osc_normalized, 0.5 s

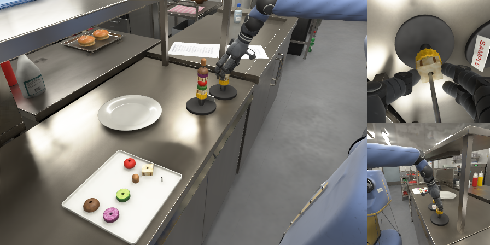R 786 -401 978, 34 16 -93, -9 99 13, 33, tips 0 -24 179, 15 28 181, -15 34 178. Base. Camera 55 542 1552, 59 -55 -59, -68 -74 1

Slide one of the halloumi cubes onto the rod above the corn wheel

[0.000, 0.000, -0.004, 0.000, 0.000, 0.000, 0.54, 0.000, -0.038, 0.005, 0.000, 0.044, 0.005, 0.000, 0.010, 0.000, 0.000, 0.000, 0.000]
